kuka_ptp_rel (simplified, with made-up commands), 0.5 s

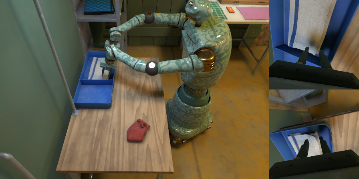R joints 109 9 -112 48 -103 77 -73, 723 -119 857, 27 1 -96, -96 1 -27, 36. L joints 92 5 -64 44 85 -101 -25, 729 109 862, 29 1 -96, -96 0 -29, 36. Torso joints 213. Base. Camera 525 1145 1796, 0 -69 -72, -100 0 1

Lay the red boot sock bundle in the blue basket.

R: PTP_REL {A1 13.52, A2 11.90, A3 -0.21, A4 26.91, A5 -1.03, A6 7.27, A7 9.68}
R: GRIP(47.4)
L: PTP_REL {A1 1.09, A2 14.77, A3 3.03, A4 20.73, A5 17.21, A6 -20.81, A7 23.85}
L: GRIP(63.5)
